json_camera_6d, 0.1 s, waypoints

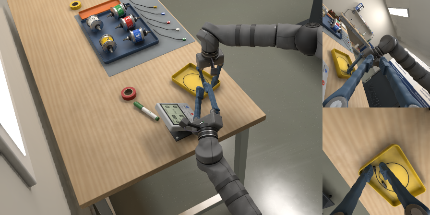R 196 -95 1476, 9 65 76, -97 24 -9, 18. L 147 -64 1248, -1 -87 50, 65 -38 -66, 17. Camera 1088, -12 -65 -75
{"right": {"position": [0.196, -0.095, 1.476], "rotation": [0.236, 0.724, -0.649, -0.968, 0.236, -0.089], "gripper": 0.018}, "left": {"position": [0.147, -0.064, 1.248], "rotation": [-0.760, -0.316, -0.567, 0.650, -0.382, -0.657], "gripper": 0.017}}

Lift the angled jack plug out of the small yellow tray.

{"right": {"position": [0.197, -0.092, 1.479], "rotation": [0.227, 0.726, -0.649, -0.970, 0.229, -0.084], "gripper": 0.018}, "left": {"position": [0.147, -0.064, 1.247], "rotation": [-0.757, -0.325, -0.567, 0.654, -0.373, -0.659], "gripper": 0.017}}
